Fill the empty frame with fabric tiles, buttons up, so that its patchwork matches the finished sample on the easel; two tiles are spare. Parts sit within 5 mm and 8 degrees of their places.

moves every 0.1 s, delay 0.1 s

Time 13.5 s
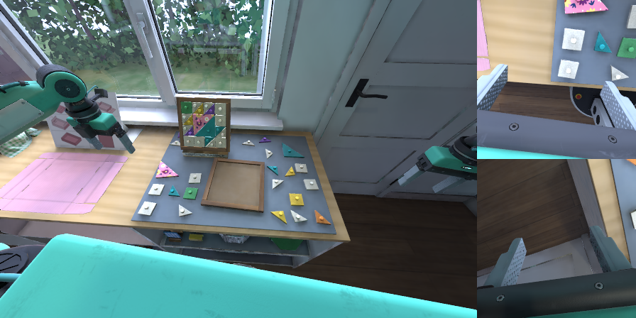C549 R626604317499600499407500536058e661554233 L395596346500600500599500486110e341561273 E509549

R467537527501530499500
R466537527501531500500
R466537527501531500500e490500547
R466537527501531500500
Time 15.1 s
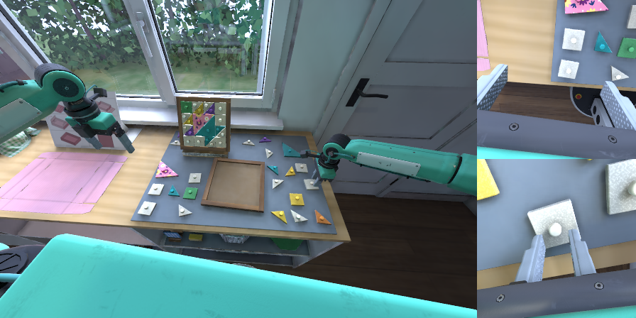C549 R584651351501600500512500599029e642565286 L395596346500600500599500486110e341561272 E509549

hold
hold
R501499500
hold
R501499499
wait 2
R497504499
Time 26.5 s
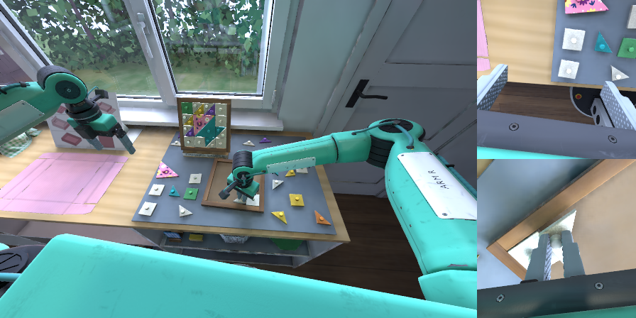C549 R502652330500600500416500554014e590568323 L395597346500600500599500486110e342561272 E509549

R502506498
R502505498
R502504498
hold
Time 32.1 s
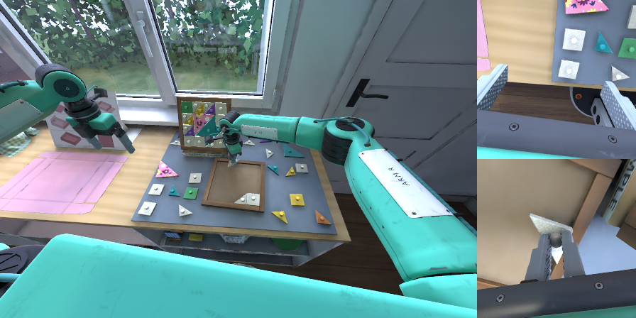C549 R490646378499600500460500592014e565569326 L395596346500600500599500486110e342561272 E509549

R502499499501500500500
R501499499
hold
hold
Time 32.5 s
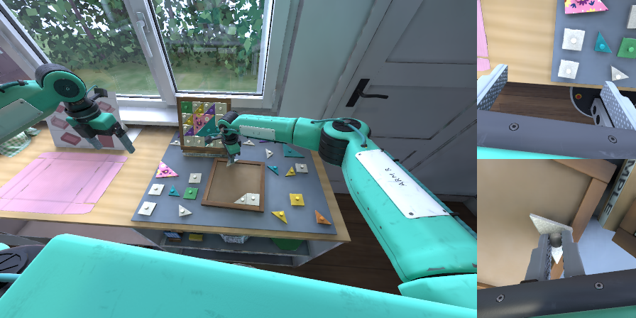C549 R489646378499600501460499591014e564569326 L395596346500600500599500485110e342561272 E509549

hold
R502504499
R501509499
R500510499
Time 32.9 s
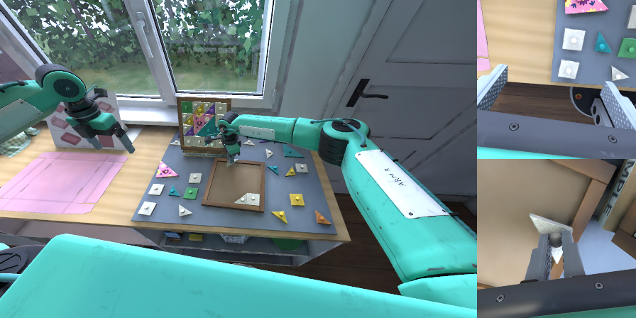C549 R489648378499600501460499592014e564571326 L395596346500600500599500486110e342561272 E509549

R500508499
R501507499
R501505499
R501504499
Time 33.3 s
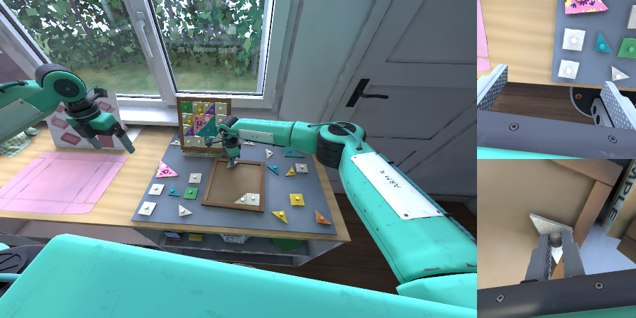C549 R489652379499600501460499592014e563573326 L395596346500600500599500486110e342561272 E509549

R501504499
hold
hold
hold
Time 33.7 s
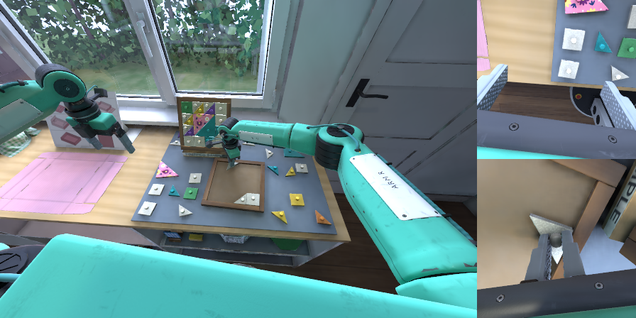C549 R489653379499600501460499592014e563573326 L395596346500600500599500486110e342561272 E509549

R501500499500499500510
R501499499500499500507
hold
R501497499
R501491499
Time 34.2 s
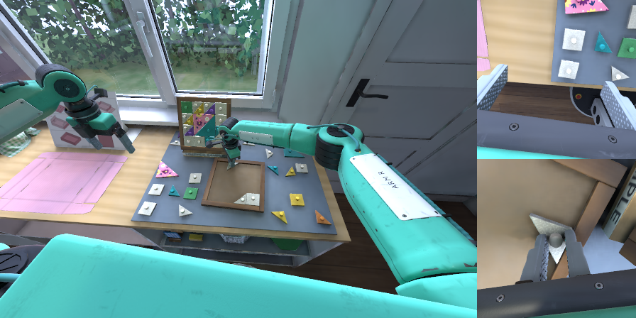C549 R489653379499600501459499591021e563573326 L395596346500600500599500486110e342561272 E509549

R502485500500501500508
R509482503500504500500
R518484506500507500500
R532490511500512500500
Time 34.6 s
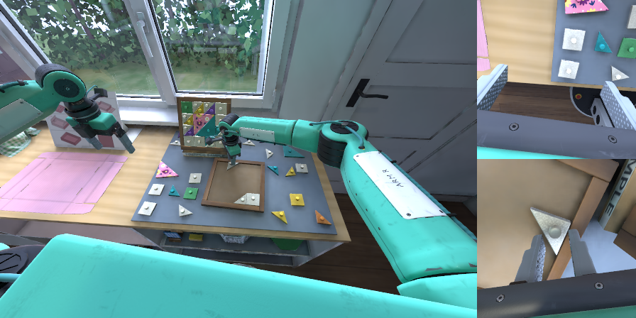C549 R492647380499600501463499593029e567569326 L395596346500600500599500486110e342561272 E509549

R543496516500517500500
R550499519500519500500
R552500520500520500500
R552500521500520500500
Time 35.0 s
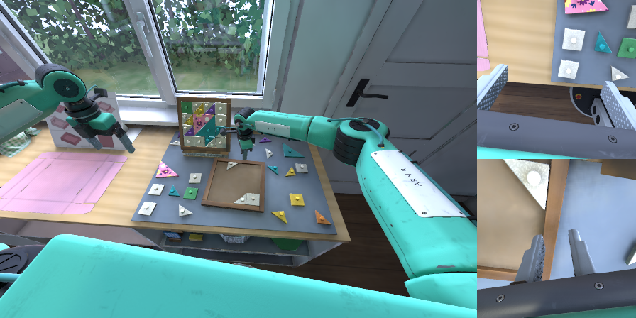C549 R510646387499600501487499599029e579569325 L395596346500600500599500485110e342561272 E509549

R551501520500520500500
R550503519500520500500
R547505518500519500500
R536507513500514500500
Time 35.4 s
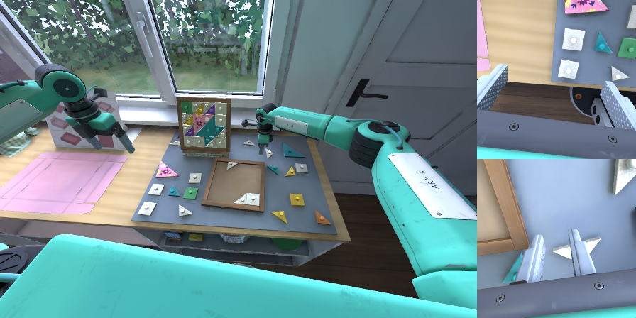C549 R532647397499600501517499598029e587570323 L395596346500600500599500486110e342561272 E509549

R524507508500509500500
R512504504
hold
hold
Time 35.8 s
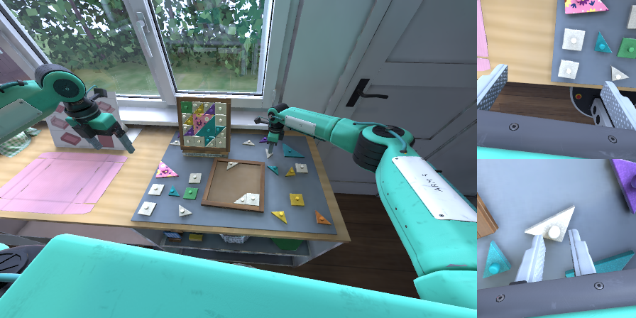C549 R541650400499600500529500596029e588572323 L395596346500600500599500486110e342561272 E509549

hold
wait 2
R499504497500501500500
R499510496
R499512496
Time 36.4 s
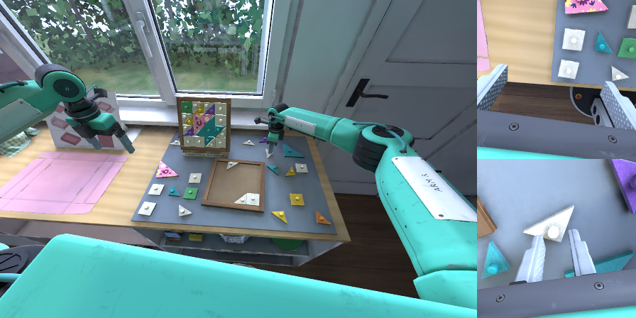C549 R540651400499600500529500596029e588573323 L395596346500600500599500486110e342561272 E509549

R500509498
R500505498
hold
hold
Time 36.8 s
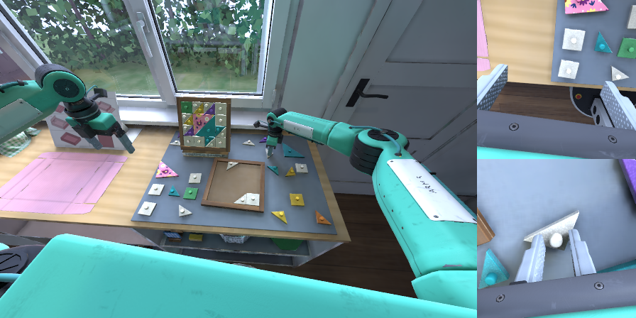C549 R540655400499600500529500596029e587574322 L395596346500600500599500486110e342561272 E509549

R501499499500500500480
hold
hold
hold
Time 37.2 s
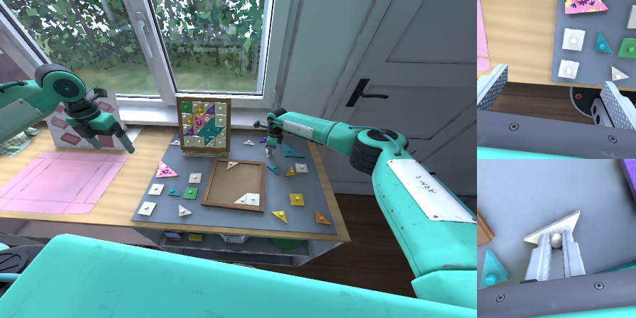C549 R540655400499600500529500596014e587574322 L395596346500600500599500486110e342561272 E509549

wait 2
R501491499
R500482497
R497476490500504500500
R493476479500509500500
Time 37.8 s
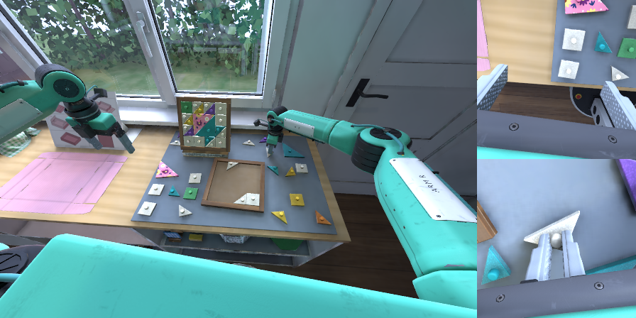C549 R540650399500600500530500595014e590571322 L395596346500600500599500486110e342561272 E509549

R487482464500516500500
R482489452500522500500e521486494
R480495445499525500500
R479497443499526500500
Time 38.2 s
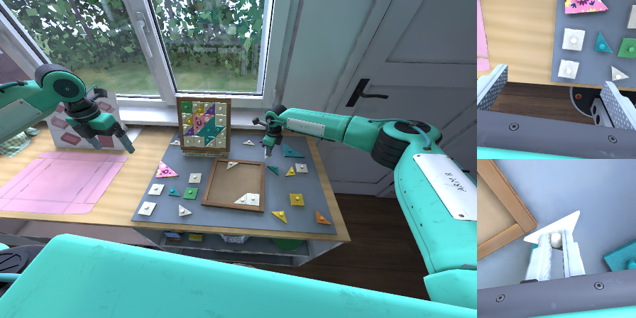C549 R533644382500600501554499584014e600564319 L395597346500600500599500486110e342561272 E509549

R478500441499526501500
R478501442500526501500
R478502443500526500500
R480504447499524500500
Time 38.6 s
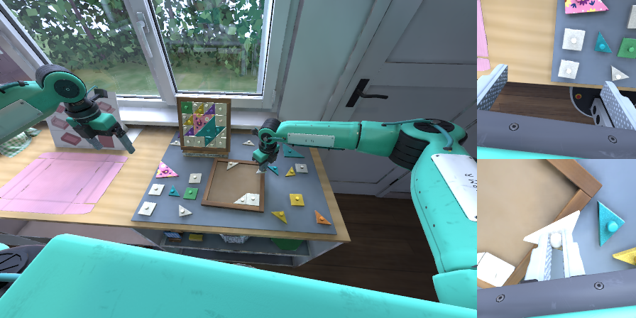C549 R524644358499600502582500557014e604564318 L395597346500600500599500486110e342561272 E509549

R484505459499518500500e495504502
R490506472499512500500e496501502
R496503486499507500500e498501501
R499501495
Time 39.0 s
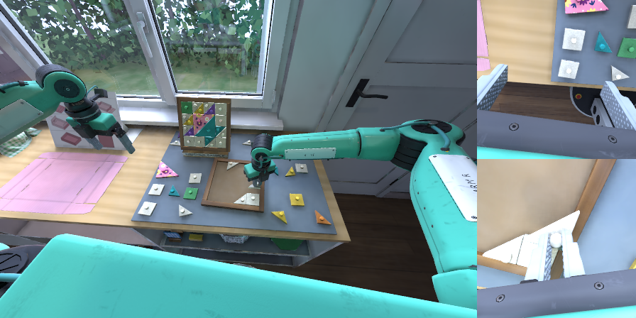C549 R518646342500600501593500536014e604564318 L395597346500600500599500486110e342561272 E509549

hold
hold
R501503499
R501508499501499500500
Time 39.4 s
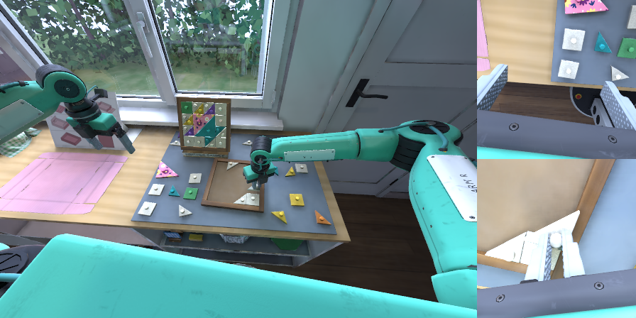C549 R517647342500600500594500535014e603565318 L395597346500600500599500486110e342561272 E509549

R501510499
R500509499
R501507498
R501505498
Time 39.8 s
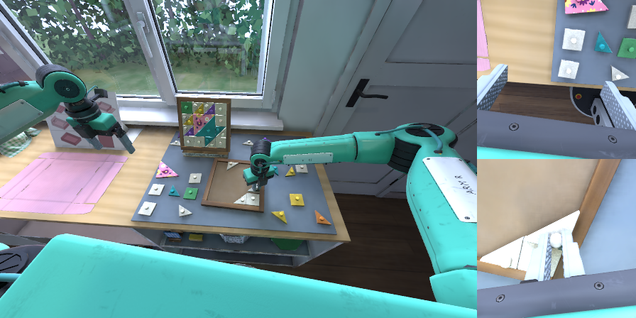C549 R517651342500600501594500535014e603567318 L395597346500600500599500486110e342561272 E509549

R502505498
R501505498
hold
hold
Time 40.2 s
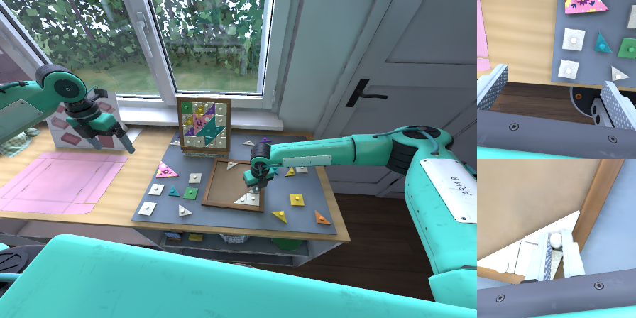C549 R518653342500600501594500535014e603568318 L395597346500600500599500486110e342561272 E509549

R500500499500500500510
R501499499500500500507
hold
R501497499
